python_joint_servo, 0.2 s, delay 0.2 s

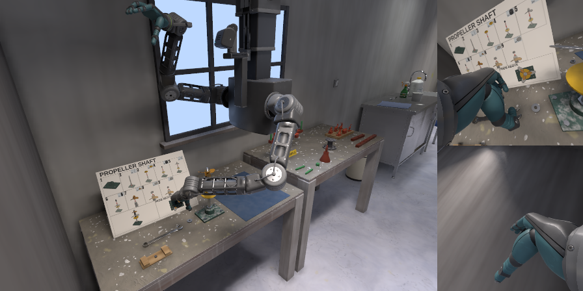R joints 97 12 -34 92 35 -76 37, 566 4 936, 71 41 -58, 56 18 81, 96, tips 15 -12 123, 21 106 124, 4 106 125, -13 107 122. L joints 38 24 -62 81 72 -52 -33, 483 -11 119, -13 -9 -99, -31 95 -5, 25, tips 16 -19 106, 17 -75 108, 6 -43 74, -10 -40 66. Torso joints 489. Base. Camera 919 897 851, -55 -75 -37, -80 60 -3
right.servo_j([1.692, 0.201, -0.586, 1.605, 0.606, -1.324, 0.649])
right.gripper.move(0.096)
right.move_thumb(0.015, -0.012, 0.123)
right.move_index(0.021, 0.106, 0.124)
right.move_middle(0.004, 0.106, 0.125)
right.move_ring(-0.013, 0.107, 0.122)
left.servo_j([0.664, 0.413, -1.090, 1.409, 1.264, -0.909, -0.568])
left.gripper.move(0.025)
left.move_thumb(0.016, -0.019, 0.106)
left.move_index(0.017, -0.075, 0.108)
left.move_middle(0.006, -0.043, 0.074)
left.move_ring(-0.010, -0.040, 0.066)
torso.move(0.489)
base.move(0.000, 0.000, 0.000)

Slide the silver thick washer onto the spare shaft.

left.servo_j([0.662, 0.304, -1.135, 1.227, 1.357, -0.921, -0.970])
left.move_thumb(0.016, -0.019, 0.107)
left.move_middle(0.006, -0.043, 0.073)
